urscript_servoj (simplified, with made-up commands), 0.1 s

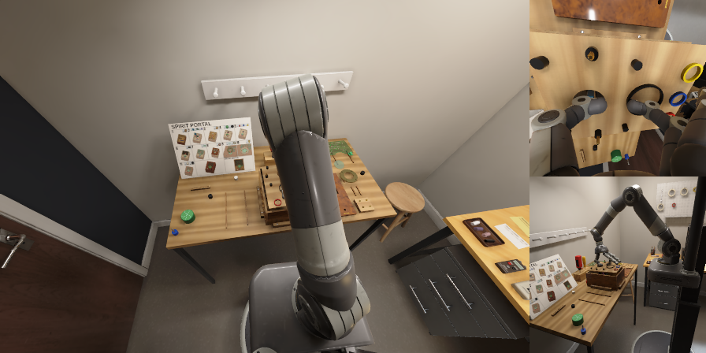R joints -24 33 -31 103 0 75 140, 538 10 157, -22 5 -97, -97 -6 22, 31, tips 0 -29 158, 30 126 155, 0 25 161, -30 126 156. Torso joints 858. Base. Head -5 50. Camera 16 150 823, 63 -6 -77, -9 -100 0
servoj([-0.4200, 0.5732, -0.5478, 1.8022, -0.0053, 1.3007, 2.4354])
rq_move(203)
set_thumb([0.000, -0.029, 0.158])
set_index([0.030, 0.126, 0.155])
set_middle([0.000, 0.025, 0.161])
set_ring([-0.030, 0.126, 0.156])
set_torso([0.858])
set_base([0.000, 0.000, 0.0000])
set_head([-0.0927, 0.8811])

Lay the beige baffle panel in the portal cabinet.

servoj([-0.4157, 0.5890, -0.5429, 1.7955, -0.0015, 1.3043, 2.4323])
rq_move(227)
set_thumb([0.000, -0.016, 0.152])
set_index([0.030, 0.126, 0.156])
set_middle([0.000, 0.004, 0.150])
set_base([0.000, 0.000, 0.0003])
set_head([-0.0943, 0.8807])
